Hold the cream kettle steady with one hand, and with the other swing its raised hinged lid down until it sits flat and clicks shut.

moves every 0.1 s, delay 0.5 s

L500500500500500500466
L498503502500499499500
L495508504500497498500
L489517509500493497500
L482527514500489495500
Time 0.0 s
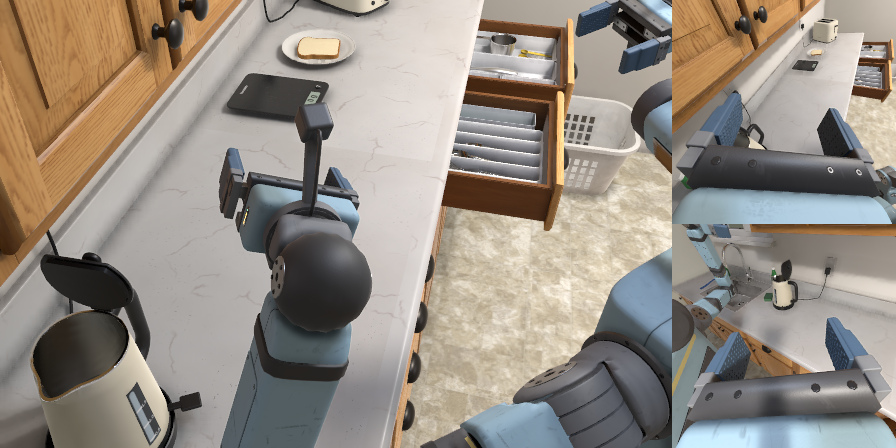C542 R596619481408516464462490592094e682694533 L483605385476517596592536516094e469691317

L477535518500486493500
L474540519500484492500
L473542520500483492500
L474542520500483492500
L474542520500483492500
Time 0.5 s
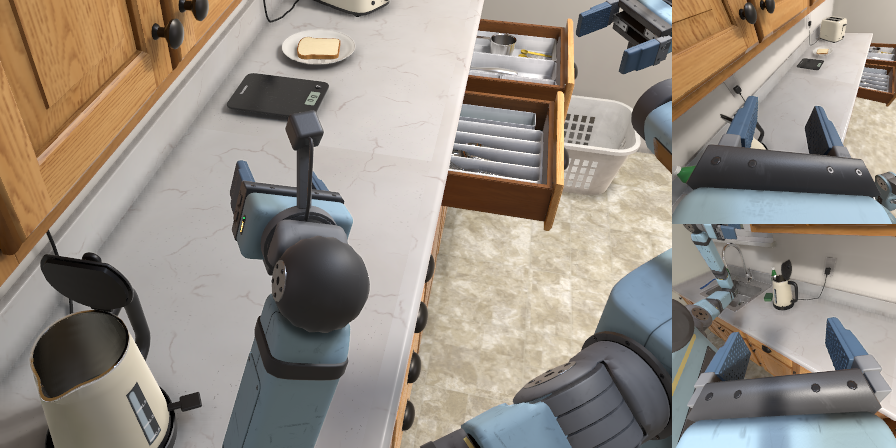C542 R596619481408516464462489592094e682694533 L480610388470518594592532523060e469694319

L473543520500483492500
L474543520500483492500
L474542520500483492500
L474542520500483492500
L474543520500483491500
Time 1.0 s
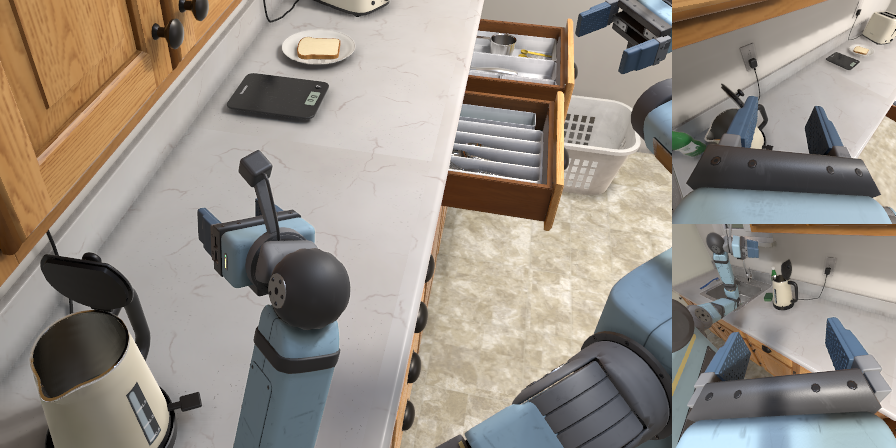C542 R596619481408516464462490592094e682694533 L464635400444525579583517554060e474713324

L475543520500483491500
L475543519500483492500
L475542519500483492500
L475542520500483492500e493492507
L476542520500483492500e488478501
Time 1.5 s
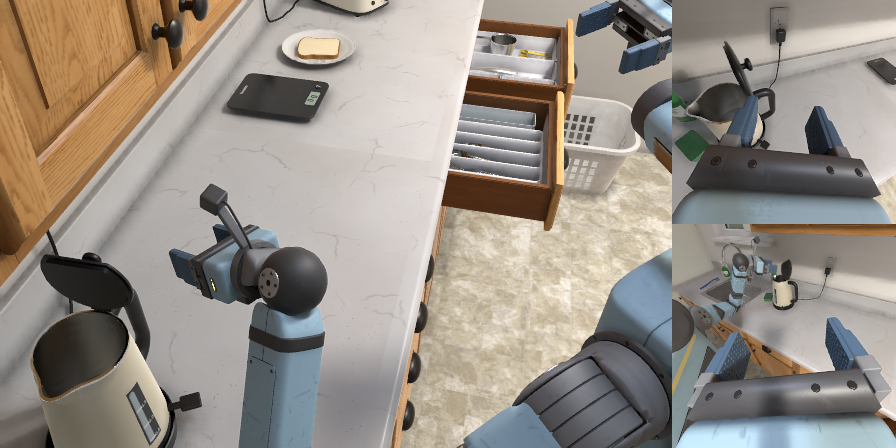C542 R596619481408516464462489592094e682694533 L451656411427534560565506575060e477720323

L476542519500483491500e485471502
L477540518501484492500e487478509
L479537517501486493500e489484514
L484529513500489494500e491487513
L489518508500493496500e493489508
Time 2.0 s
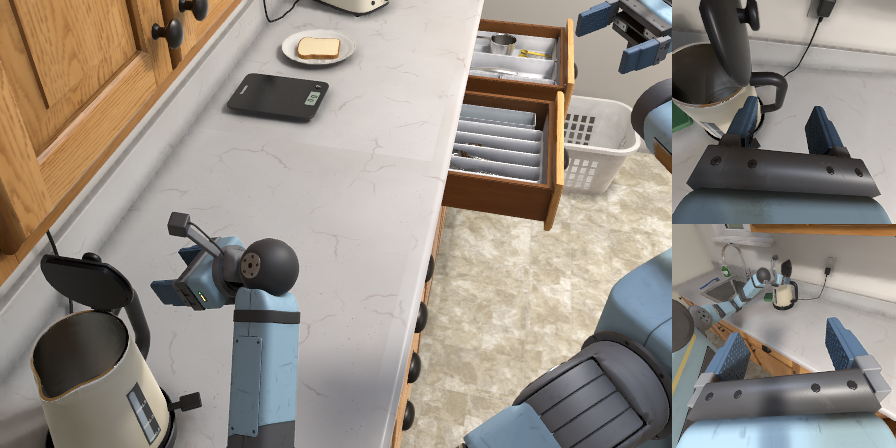C542 R596619481408516464462490592094e682694533 L437680422418547534538498593060e476719325

L495508504500497498500e496493504
L499502501500499499500e499498501
Le500499500
hold
hold
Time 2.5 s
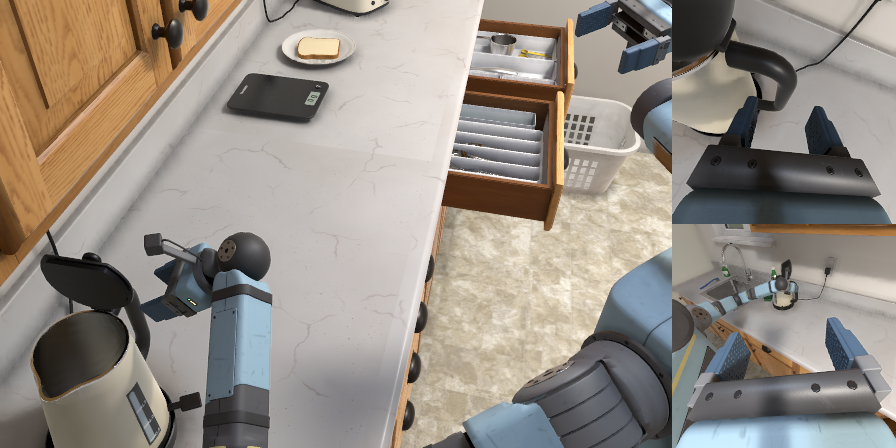C542 R595619481408516464462490592094e682694533 L425700431419557512510494599060e469707331

L499502500
L497506500
L493512501
L488519502
L485522503
L484522503
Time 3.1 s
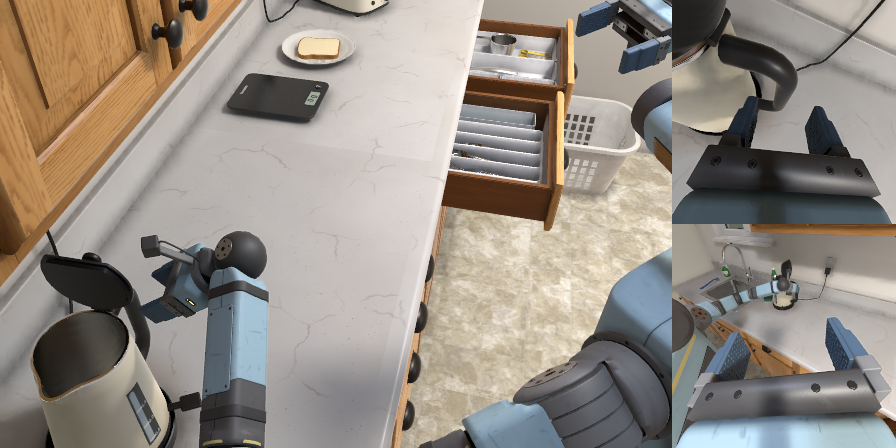C542 R596619481408516464462490592094e682694533 L425701431419558511509494599060e469707332

L484519502
L484515502
L487511502
L490508501
L494504501
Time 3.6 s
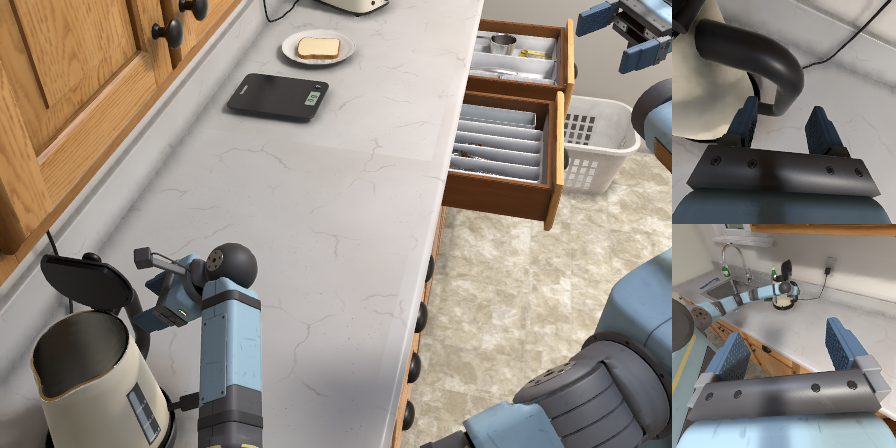C542 R596619481408516464462490592094e682694533 L419710432419558511509494599060e470709331

hold
hold
R500500500500500500460 L501500500500500500460
R500500500500500500460 L500500500500500500460
R500500500500500500460 L500500500500500500460
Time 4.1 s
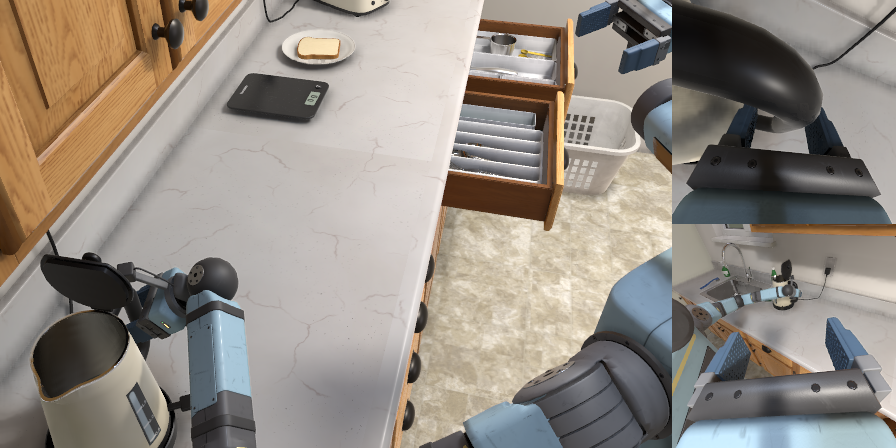C542 R596619481408516464462490592094e682694533 L412716433419558511509494599060e470711333

R500500500500500500472 L500500500500500500466
hold
hold
hold
R499501500 L500496500
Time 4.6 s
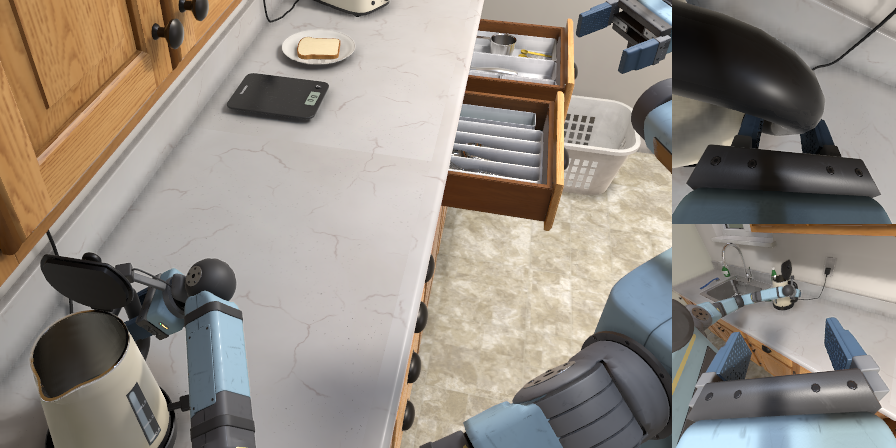C542 R596619481408516464462490592070e682694533 L412717433419558511509494599026e470711333

R496502500499500499500 L500491500
R492505500498500498500 L503482501
R489507500497500498500 L509474503499502501500
R484510501495500497500 L520475508496505502500
R479514501494501495500 L534481514494508502500
R475517501494501495500 L543490520495510502500
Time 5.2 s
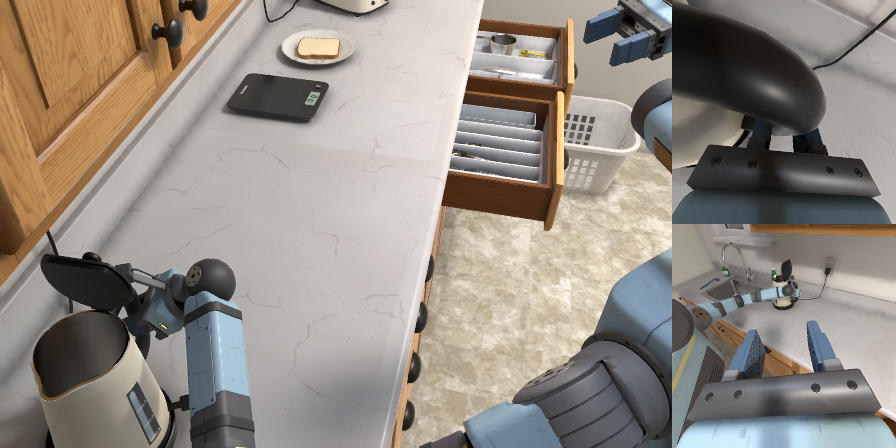C542 R595619481408517464462490592053e681694533 L412716433419558511509494599026e470711333

R472517501493500495500 L547495522496512503500
R471518501492500494500 L549497523496513503500
R472518500493501494500 L550496523496513503500
R472517501493501494500 L551496524496513503500
R472517501493500494500 L551496524496514503500
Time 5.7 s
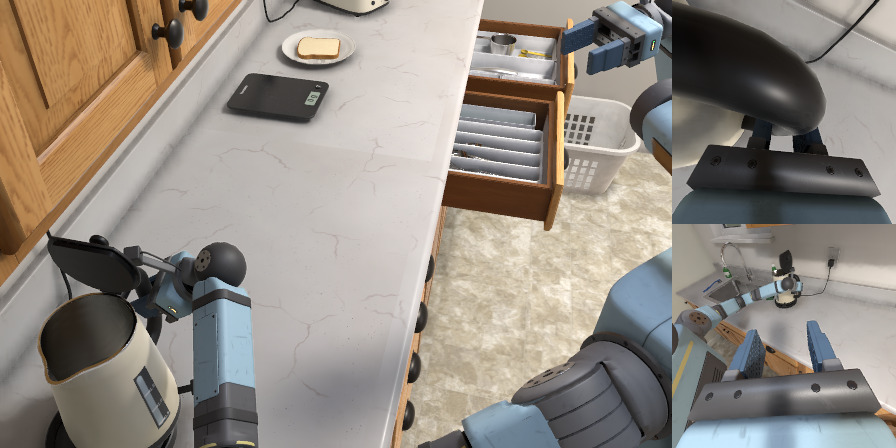C542 R585625482409520463463500593053e676697532 L422708438422559519517490598026e470711335

R472518501493501494500 L550496524496514503500
R471518500493501494500 L550496523496513503500
R471517500493500494500 L551496523496512503500
R472517501492501494500 L551496524497513504500
R472517501492501495500 L551496524497513504500
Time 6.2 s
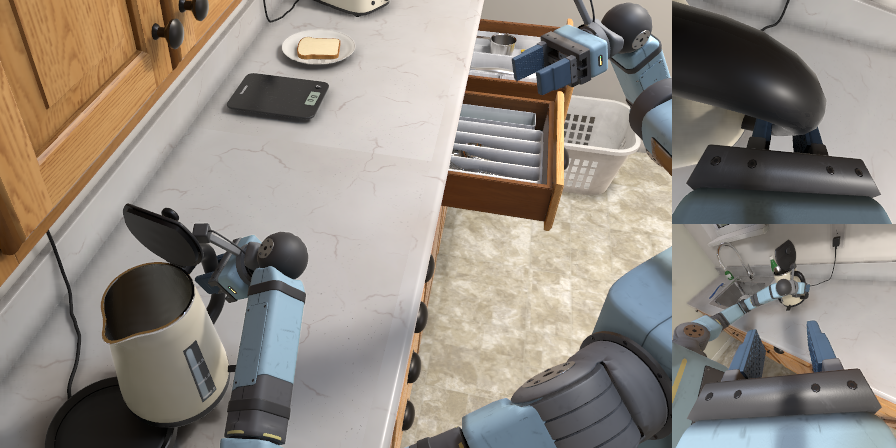C542 R569634482411524461464516592053e668700531 L446708450427558536537490592026e471716340

R471517500493501495500 L551497523497513504500
R471518500493501494500 L551497522497513504500
R472517500493500494500 L550496523497513504500
R472517500493500494500e479506489 L550496523497513504500
R471517501493501494500 L551496523498513504500e501494535
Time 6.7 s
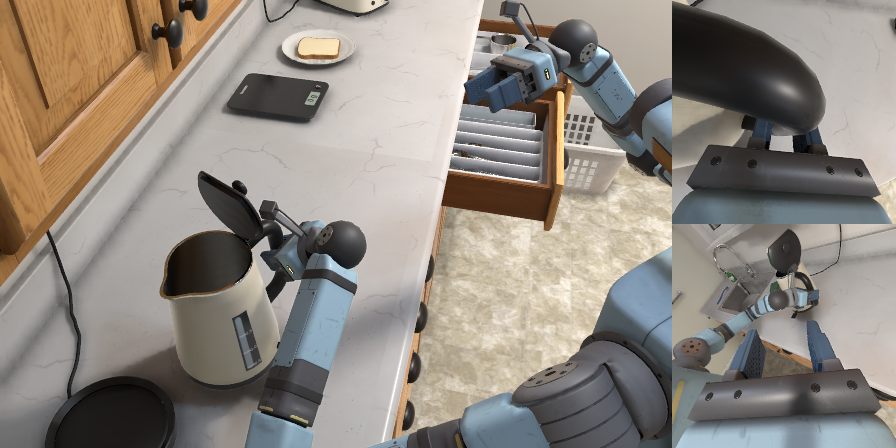C542 R551645483414529457468535588053e656703526 L475708465439558554560490579026e474725357

R472516500493501494500 L550497522498512505500e498488534
R474515500493501495500 L548497520498512505500e504493536
R477513500495501496500 L541502517498510505500
R482511500496500496500 L530511512498507505500
R487507499497500497500 L517515506498504505500e503501506
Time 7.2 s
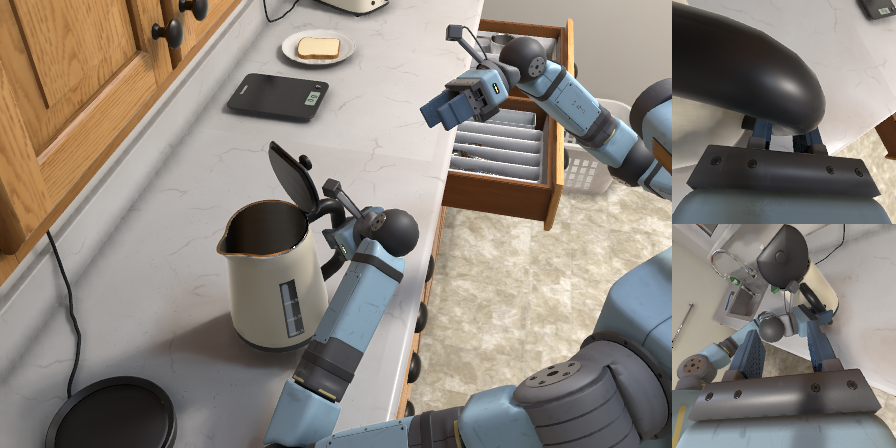C542 R535654483417532454472549583053e647705522 L500708476452559565575490565026e478730371

R492504499498501499500 L506513501e495494499
R497501499 L501507498e493490500
R500500500500500500500 Le495492502
hold
hold
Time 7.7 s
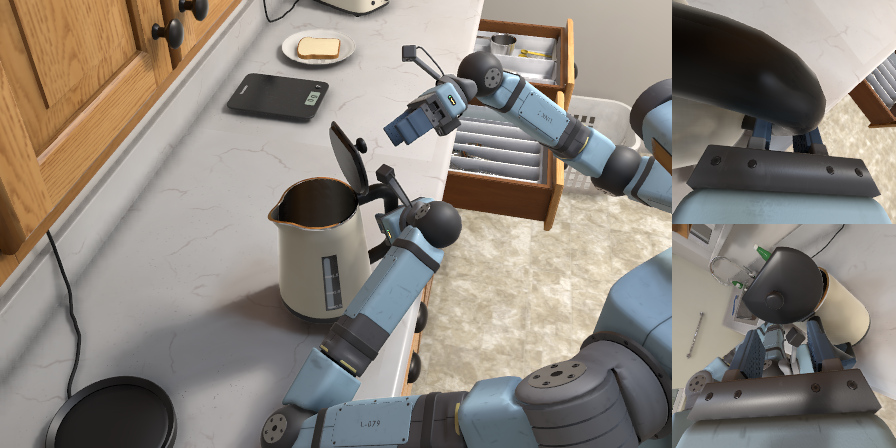C542 R521662484420535450478560577053e637707517 L523711487465558574587490549026e482730385

L500497498498500507500
L500497498497500508500
R502499499
R503499498
L501496499498501506500
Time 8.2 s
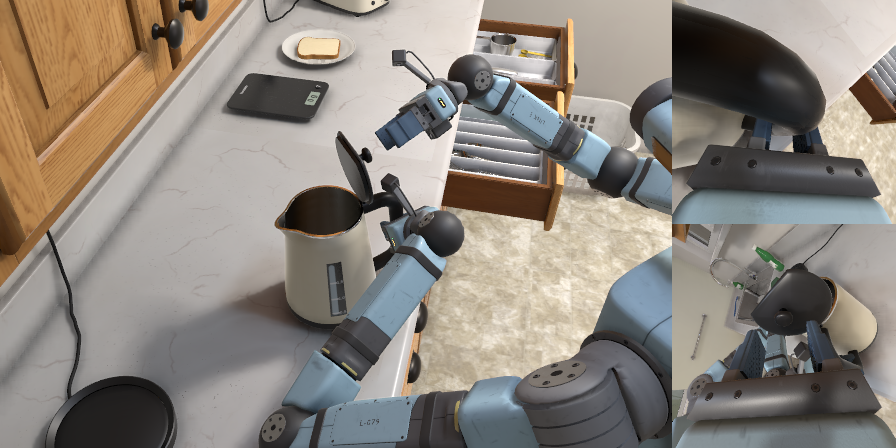C542 R519664484421535450480562576053e636707516 L525716488466558574587489548026e481729384

hold
hold
hold
R499502499 L501500498e496496500
R496506497 L500503498498500506500e493493499
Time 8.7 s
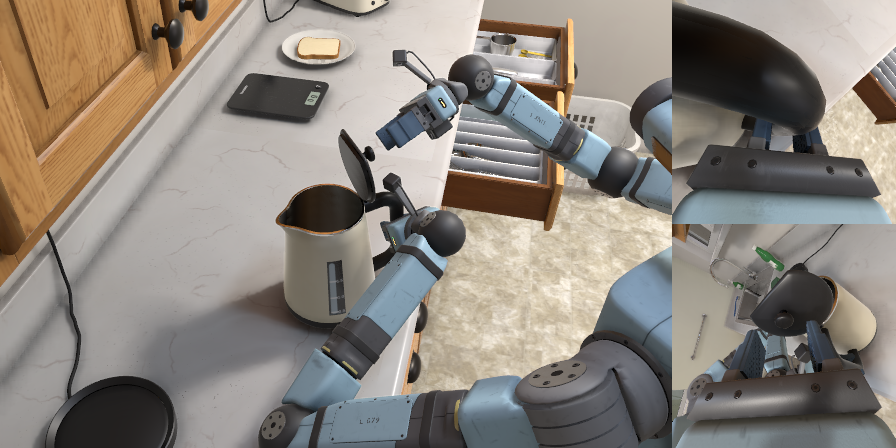C542 R519664484421535450480562576053e636707516 L524716488465558573587492548026e481729384

R492512495 L500505498e490488499
R488515494 L501506498498499506500e490486500
R487513493 L501506499e491487500
R487509492500500500500 L500504499e492488500
R489504493 L500500498e494490499
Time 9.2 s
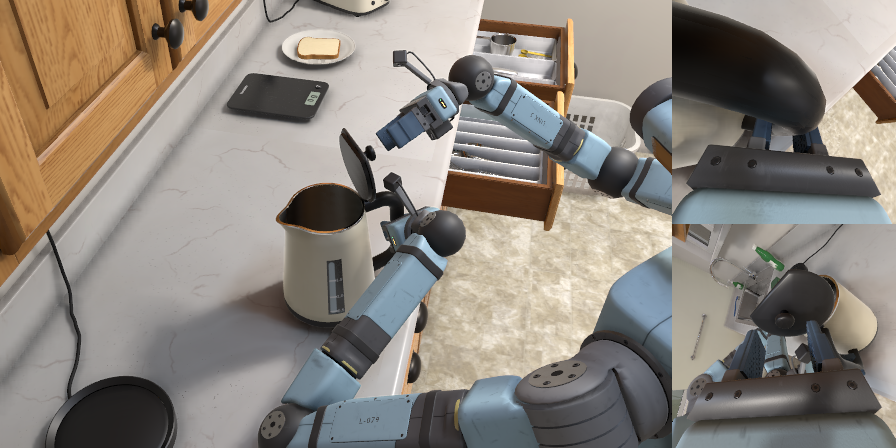C542 R519664484421535450480562576053e636707516 L525716488465558573588493547026e480728384

R493502494 Le497495499
R497501497 Le498497499
Le498497500
R501499500 Le498497500
Le498497500
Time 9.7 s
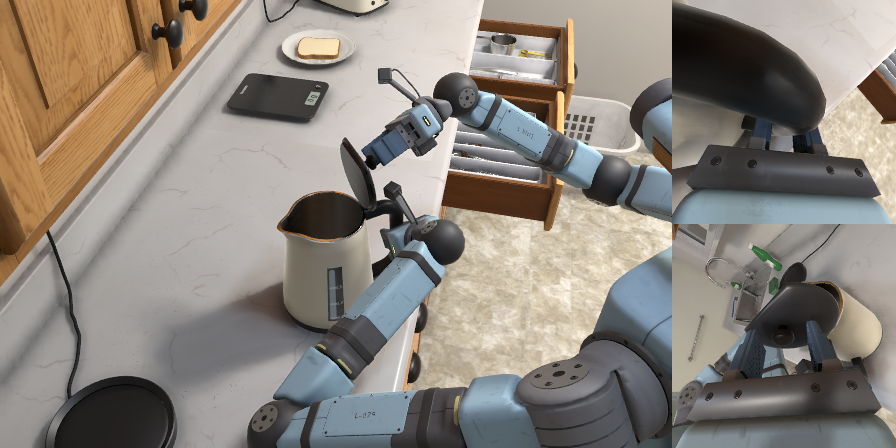C542 R511671481421535450480562576053e631709512 L524721488464558573588495548026e476722383

Le498497500
Le498497500
R501499500500500500471 Le498497500
Le498497500
Le498497500
